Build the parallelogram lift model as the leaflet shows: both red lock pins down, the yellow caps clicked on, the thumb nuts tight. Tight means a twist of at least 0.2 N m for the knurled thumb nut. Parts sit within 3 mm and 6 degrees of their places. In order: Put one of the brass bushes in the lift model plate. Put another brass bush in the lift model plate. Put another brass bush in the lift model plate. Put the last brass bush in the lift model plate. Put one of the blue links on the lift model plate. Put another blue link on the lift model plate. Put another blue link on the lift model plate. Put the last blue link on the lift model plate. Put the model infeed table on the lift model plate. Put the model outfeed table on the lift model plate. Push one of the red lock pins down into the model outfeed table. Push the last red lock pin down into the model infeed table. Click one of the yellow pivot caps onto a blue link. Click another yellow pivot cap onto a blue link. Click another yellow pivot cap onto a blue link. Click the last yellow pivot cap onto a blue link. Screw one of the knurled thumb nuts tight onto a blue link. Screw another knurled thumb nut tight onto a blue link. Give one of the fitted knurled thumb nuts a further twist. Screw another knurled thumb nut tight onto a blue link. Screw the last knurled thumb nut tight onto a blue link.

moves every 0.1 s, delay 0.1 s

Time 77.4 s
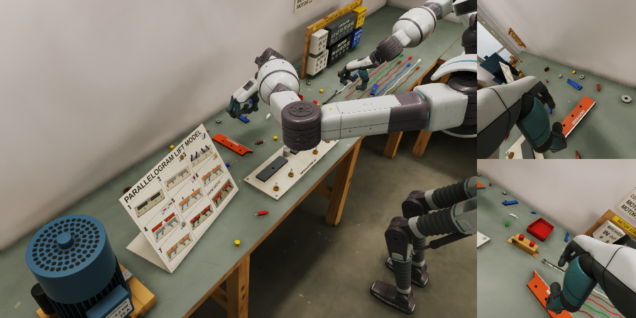C542 R633740644499600501427499568025t524527633i525590635m509555593e747652686 L505736576501600500585500553022t525471633i525412635m509445593e545674478

R530491549501511499500 L496523557500492501500e506513567
R526492542 L496524556500492501500e511514566
R521494534500502500500 L497526555500493501500e515515566
R515496524 L496529553501494501500e519515563
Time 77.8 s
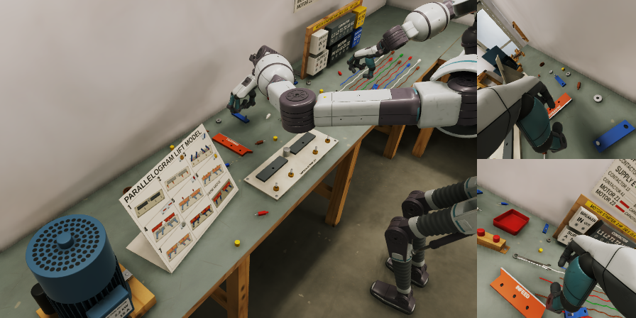C542 R646736664500600501438499578025t524527633i525590635m509555593e769653681 L504746600501600499578500563022t525471633i525412635m509445593e548680506

R509498515 L496531548501496501500e521514559
R504499507 L496531537
L497529525
L498523512
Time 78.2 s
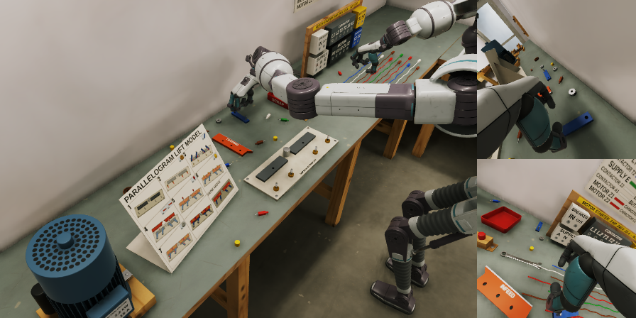C542 R651735671500600501438500578025t524527633i525590635m509555593e778655677 L503759620501600499573500568022t525471633i525412635m509445593e557686530

L498515504
L498508499
L500505499
hold
